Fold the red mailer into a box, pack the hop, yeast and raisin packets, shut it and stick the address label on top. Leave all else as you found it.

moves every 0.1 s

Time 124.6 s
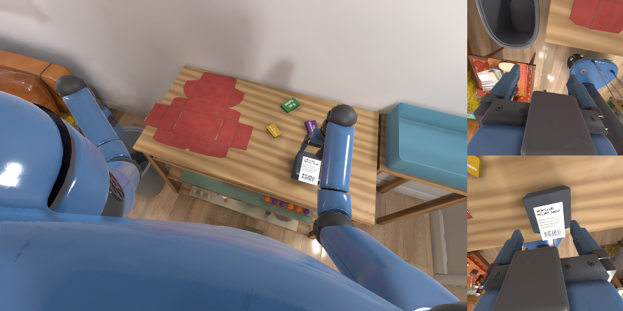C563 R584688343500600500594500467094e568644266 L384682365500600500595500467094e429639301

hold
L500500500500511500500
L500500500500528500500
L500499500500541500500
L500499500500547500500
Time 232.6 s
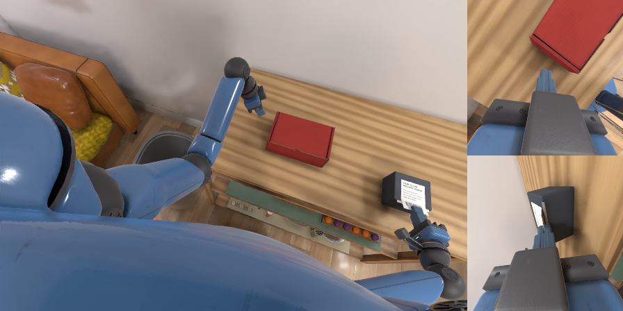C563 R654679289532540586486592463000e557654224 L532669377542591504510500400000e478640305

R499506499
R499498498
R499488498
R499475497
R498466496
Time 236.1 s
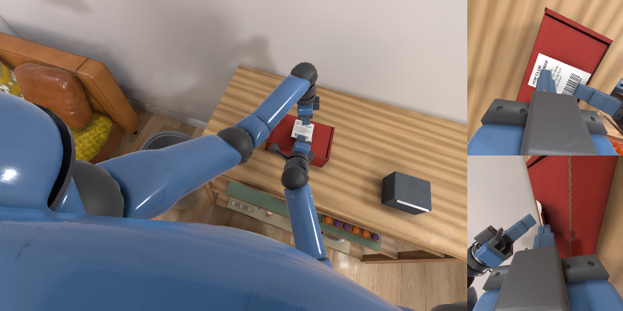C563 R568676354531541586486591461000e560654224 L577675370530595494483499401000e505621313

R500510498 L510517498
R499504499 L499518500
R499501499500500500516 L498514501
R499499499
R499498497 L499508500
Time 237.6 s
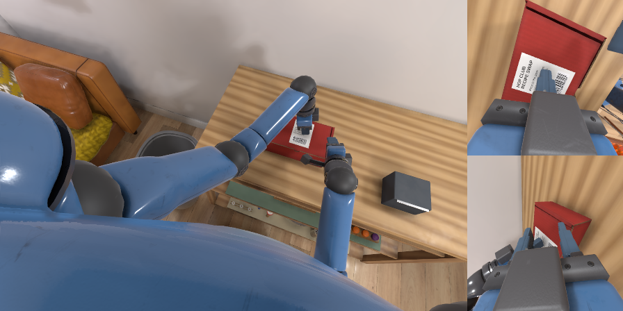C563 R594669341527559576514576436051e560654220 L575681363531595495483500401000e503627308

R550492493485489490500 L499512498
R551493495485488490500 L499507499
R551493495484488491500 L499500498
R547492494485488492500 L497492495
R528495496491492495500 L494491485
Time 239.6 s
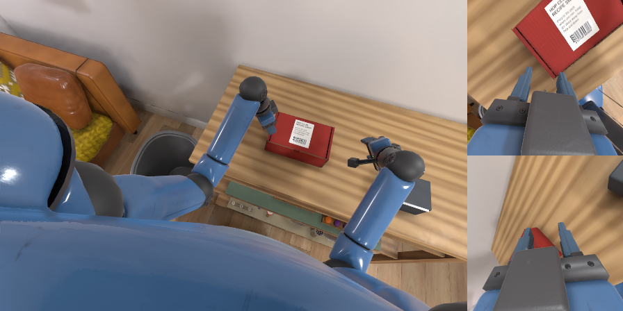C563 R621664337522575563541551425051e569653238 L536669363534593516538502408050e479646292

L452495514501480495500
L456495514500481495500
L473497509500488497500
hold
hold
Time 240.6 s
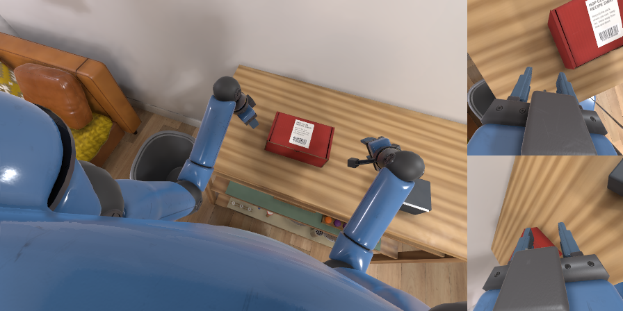C563 R621665337522575563541551425051e569653238 L521667368535591524558500418050e471649288

hold
hold
hold
hold
hold
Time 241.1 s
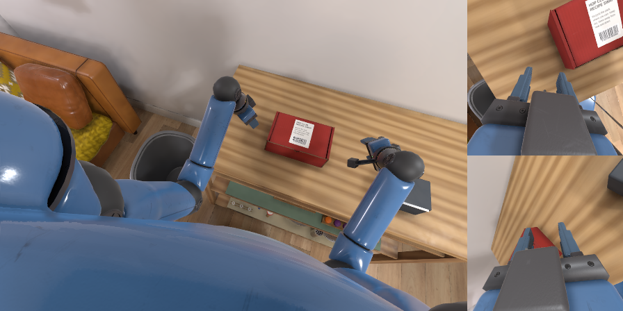C563 R620664337522575563541551425051e569653238 L521667368535591524557500418050e471649288

hold
hold
hold
hold
hold
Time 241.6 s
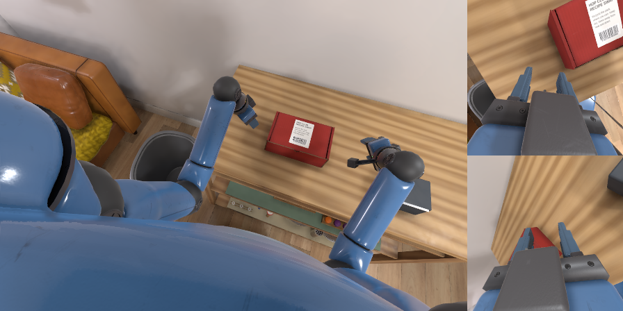C563 R620665337522575563541551425051e569653238 L521667368535591524557500418050e471649288

hold
hold
hold
hold
hold
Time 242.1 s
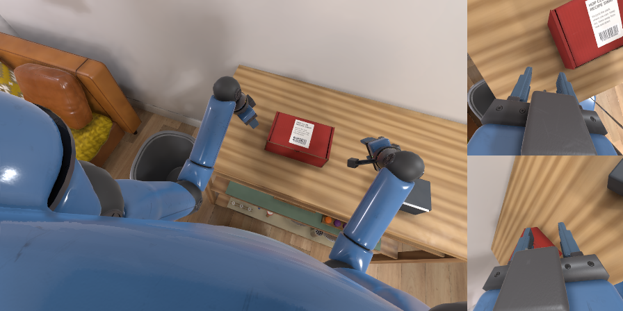C563 R620664337522575563541551425051e569653238 L521667368535591524557500418050e471649288

done
